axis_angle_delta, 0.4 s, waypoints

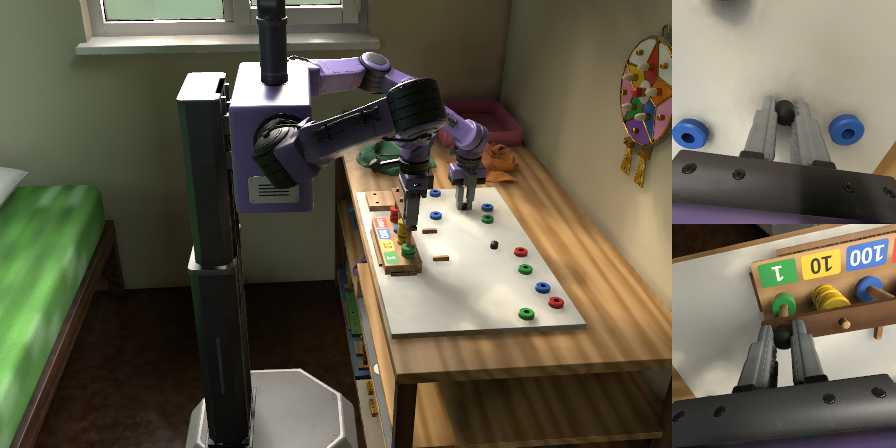R 362 -61 153, 0 0 -100, -3 100 0, 19. L 567 233 30, 0 0 -100, 100 4 0, 19. Base. Camera 101 -1481 920, 5 88 -48, 100 -6 0

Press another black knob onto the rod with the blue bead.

right position: 0.0 0.0 -1.2; gripper: 0.0
left position: 0.0 0.0 0.0; gripper: 0.0
